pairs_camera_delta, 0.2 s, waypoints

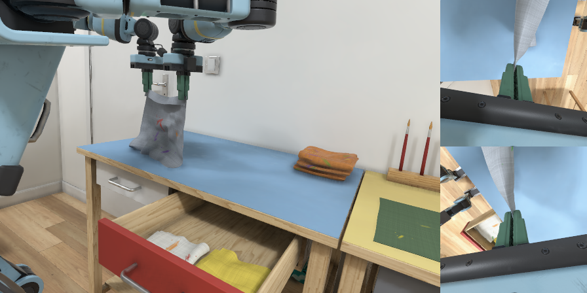R -115 -156 816, -5 96 26, 76 -13 64, 2. L -276 -219 1007, -6 97 26, -76 12 -63, 3. Base. Camera 1058, 9 -97 -23

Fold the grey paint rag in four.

R: position x=+16 y=+15 z=+19 rotation rx=+1.3 ry=+0.4 rz=-1.2 grip=-2 | L: position x=+15 y=+16 z=+18 rotation rx=+1.7 ry=+0.5 rz=-1.5 grip=+3 | base forward=+0 left=+0 turn_left=+0.0
